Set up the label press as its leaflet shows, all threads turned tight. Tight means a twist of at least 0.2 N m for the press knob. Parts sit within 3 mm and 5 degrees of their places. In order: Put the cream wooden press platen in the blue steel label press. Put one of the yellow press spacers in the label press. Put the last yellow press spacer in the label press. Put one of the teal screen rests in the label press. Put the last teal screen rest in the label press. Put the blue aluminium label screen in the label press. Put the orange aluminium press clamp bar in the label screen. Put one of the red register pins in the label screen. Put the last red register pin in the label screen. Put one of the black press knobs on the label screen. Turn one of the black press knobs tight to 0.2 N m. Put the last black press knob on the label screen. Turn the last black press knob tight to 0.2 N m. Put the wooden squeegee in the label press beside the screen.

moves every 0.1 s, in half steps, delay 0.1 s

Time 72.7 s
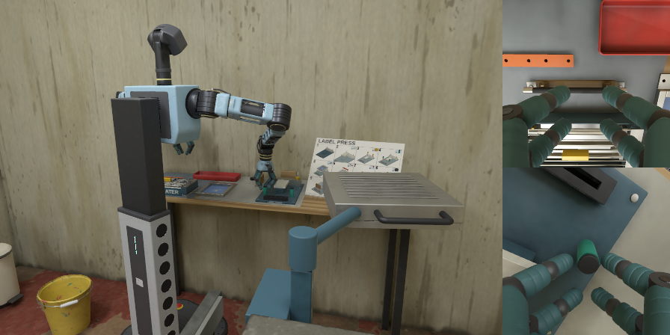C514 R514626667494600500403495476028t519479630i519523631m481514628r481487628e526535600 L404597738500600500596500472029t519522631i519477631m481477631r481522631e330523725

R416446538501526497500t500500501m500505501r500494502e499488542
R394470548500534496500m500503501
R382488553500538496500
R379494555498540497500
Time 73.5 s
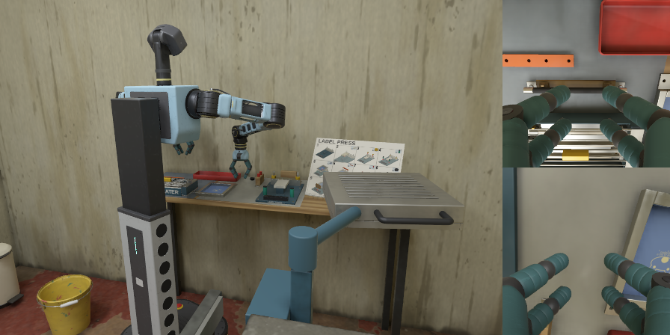C514 R482616682499600500401499511032t519476631i519524631m481523631r481477631e522537620 L403597739500600500596500472029t519522631i519477631m481477631r481522631e330524725

R430540527501524497500
R462548515
R488538503
hold
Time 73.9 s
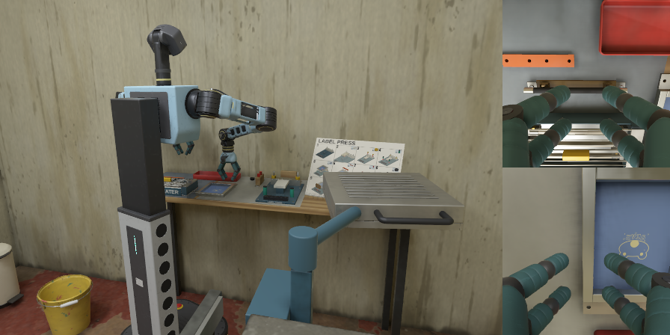C514 R469621688501600500404501527032t519476631i519524631m481524631r481476631e515541632 L403597739500600500596500472029t519522631i519477631m481477631r481522631e330524725

hold
hold
hold
R499516498
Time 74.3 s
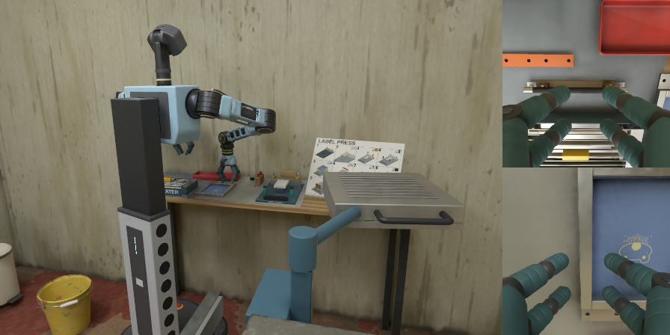C514 R469624688501600500404500527032t519476631i519524631m481524631r481476631e514543632 L403597738500600500596500472029t519522631i519477631m481477631r481522631e330524725

R501532497500502500500
R501542497
R502544499
R501542497
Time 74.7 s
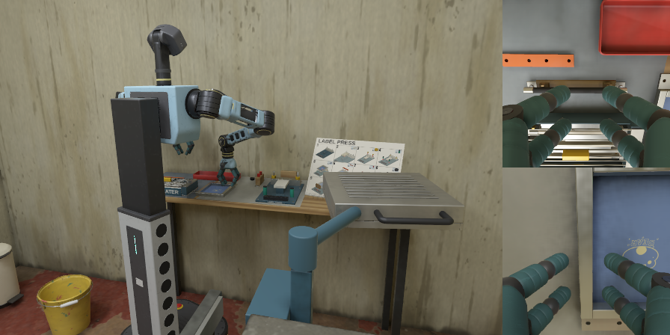C514 R468629688501600500404501528032t519476631i519524631m481524631r481476631e513545632 L403597739500600500596500472029t519522631i519477631m481477631r481522631e330524725

R501538497
R501526497
hold
R501504497
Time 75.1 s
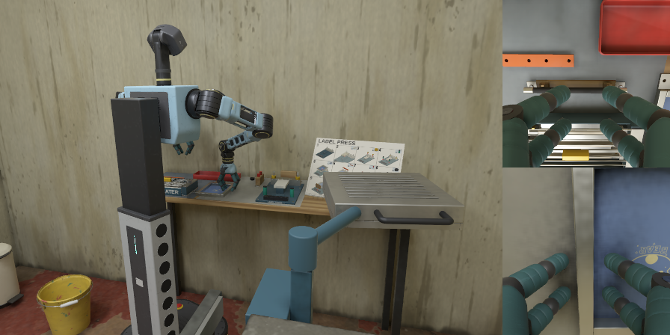C514 R469635688501600500404501528032t519476631i519524631m481524631r481476631e511548633 L403597739500600500596500472029t519522631i519477631m481477631r481522631e330524725

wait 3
Rt500505500i500496500m500496500r500505500
hold
Rt500505500m500496500
Rt500505500i500496500m500496500r500505500
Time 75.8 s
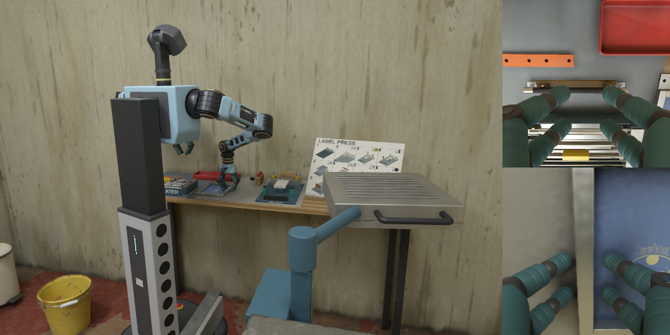C514 R468635688500600500404500528026t519480631i519522631m481522631r481479631e511548633 L403597739500600500596500472029t519522631i519477631m481477631r481522631e330524725

Rt500505500i500496500m500496500r500504500
Rt500505500m500496500r500504500
Rt500501499i500496500m500496500r500504500
Ri500496500m500496500r500505500
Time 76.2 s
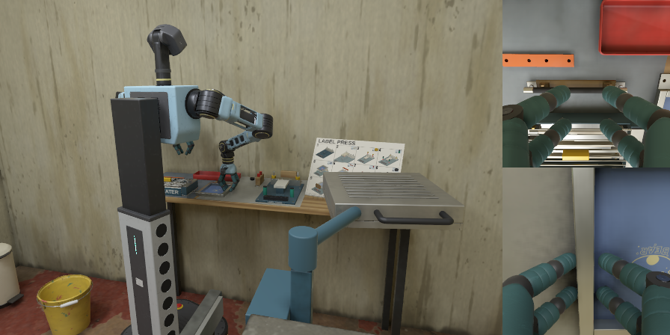C514 R469635688500600500404500528018t519485632i519518631m481517631r481484631e511548632 L403597739500600500596500472029t519522631i519477631m481477631r481522631e330524725

R499500498m500496500r500500501
R499496498i500496500m500496500r500499500
R499474498t500499500i500496500m500501500
R505448497
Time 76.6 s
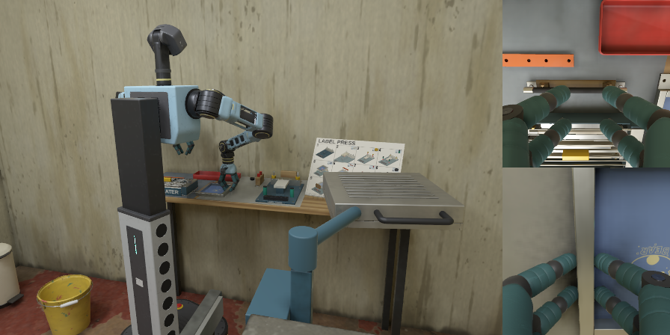C514 R469635688500600500404500528015t519484631i519515631m481515631r481484632e511548632 L403597738500600500596500472029t519522631i519477631m481477631r481522631e330524725

R529426494501500502500t500507498i500490496m500488496r500514495
R560418488t500523488i500469480m500465479r500536478
R595430484500500504500t500534477i500456460m500453458r500547458e548450444
R618446480500500504500t500498503i500506504m500504503r500495503e547454433
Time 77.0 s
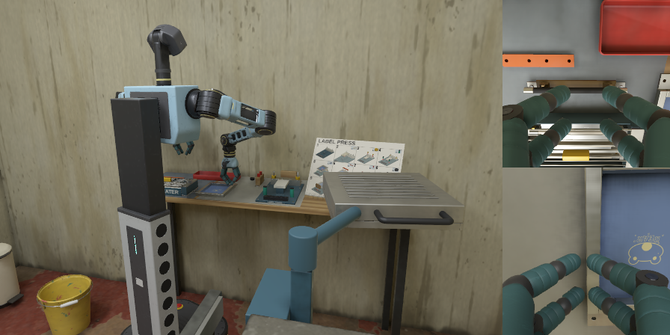C514 R472625687500600501404500528000t519492628i519504627m481506628r481495628e515543629 L403597739500600500596500472029t519522631i519477631m481477631r481522631e330524725

R631458479500500504500e540462430
R636464478500500504500i500507505e534466431
R636466478500500504500t500509496i500486494m500484493r500516493
R636466478500500504500t500522487i500467477m500466477r500534477
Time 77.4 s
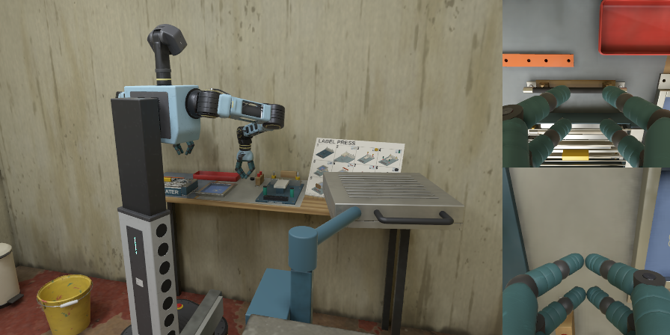C514 R493617684497600501404497528002t519490631i519508630m481508630r481491630e523536618 L403597738500600500596500472029t519522631i519477631m481477631r481522631e330523725

R636466478502500503500t500498501i500504501m500504501r500497501
R637466477502500503500i500507502r500495502
R637466477502500503500t500496502i500507502m500506502r500494502
R636466478502500503500m500503501r500497501
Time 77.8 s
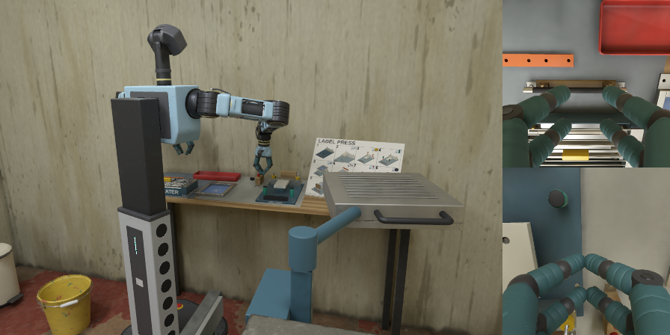C514 R515612681494600502404494528000t519491630i519507630m481508630r481492630e526532608 L403597738500600500596500472029t519522631i519477631m481477631r481522631e330524725

R636466478502500503500i500502501
R633470478
R627482479501500502500t500501500i500500501
R613502480501500502500i500499500
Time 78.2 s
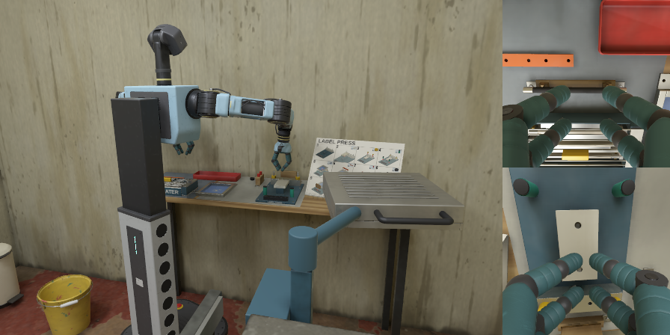C514 R538606678491600503404491527005t519489631i519511631m481510631r481490631e527531604 L403597738500600500596500472029t519522631i519477631m481477631r481522631e330524725

R578528487
R542544492
R514540496
hold
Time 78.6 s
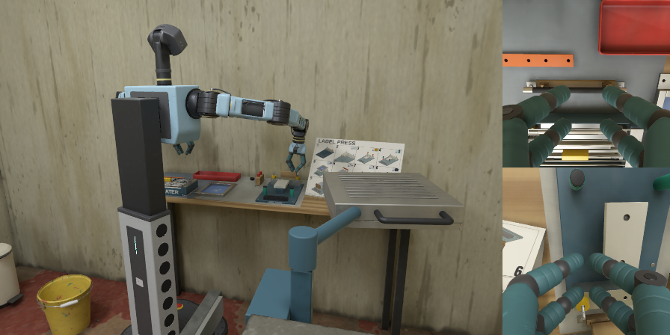C514 R553609676489599503404489527004t519490631i519510631m481510631r481490631e526533608 L404597738500600500596500472029t519522631i519477631m481477631r481522631e330524725

hold
hold
hold
hold
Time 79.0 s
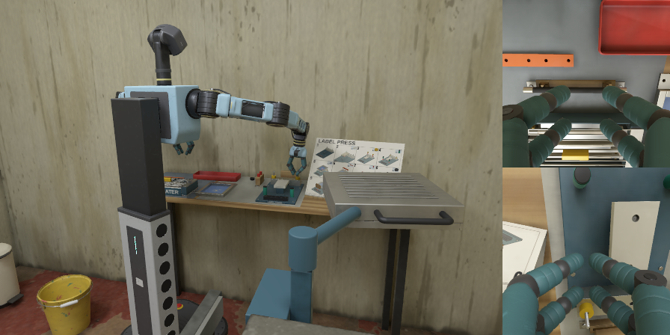C514 R554612676490599503404490527004t519490631i519510631m481510631r481490631e526534609 L403597738500600500596500472029t519522631i519477631m481477631r481522631e330524725

hold
R496498500
hold
hold
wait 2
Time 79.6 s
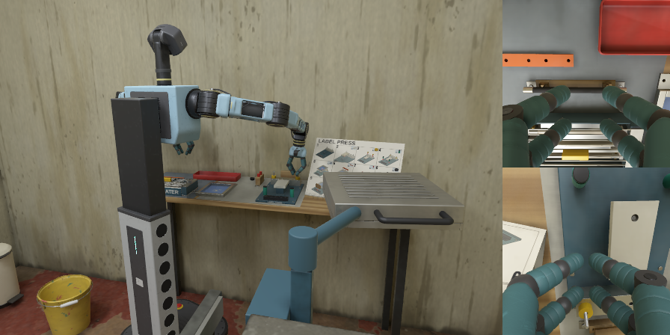C514 R553612676490599503404490527004t519490631i519510631m481510631r481490631e526534609 L403597738500600500596500472029t519522631i519477631m481477631r481522631e330524725

R473500502t500487500i500512500m500512500r500488500
R443502506499500498500t500486500i500514500m500514500r500486500
R408502510e505490488
R385502514498500497500m500506500
